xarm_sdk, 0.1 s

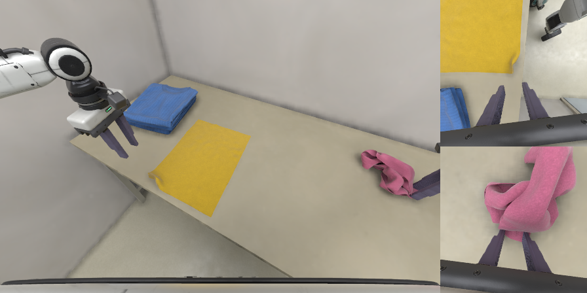R 399 -715 814, 0 0 -100, 75 -66 0, 40. L 463 284 982, 0 0 -100, -96 28 0, 40. Base. Head 0 50. Camera 147 1 1367, 64 0 -77, 0 -100 0
right.set_servo_cartesian([399.4, -714.6, 814.2, 179.8, 0.0, 48.9])
right.set_gripper_position(266)
left.set_servo_cartesian([462.9, 284.4, 982.1, -179.9, -0.1, -106.1])
left.set_gripper_position(264)
base.move(0.0, 0.0, 0.0)
head.move(0.0, 50.1)

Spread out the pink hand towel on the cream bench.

right.set_servo_cartesian([399.2, -714.9, 811.6, 179.9, 0.2, 48.9])
left.set_servo_cartesian([463.0, 284.4, 981.9, -179.9, -0.1, -106.1])
